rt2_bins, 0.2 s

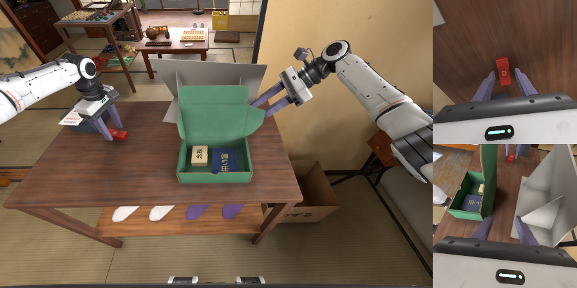R 616 -137 892, 0 70 -71, 100 0 0, 60. L 617 402 794, 2 10 -99, -98 21 0, 57. Base. Head 0 50. Camera 147 0 1274, 64 0 -77, 0 -100 0

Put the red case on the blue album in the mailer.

0 128 128 128 128 128 128 135 128 128 120 128 128 128 141 128 128 128 128 128
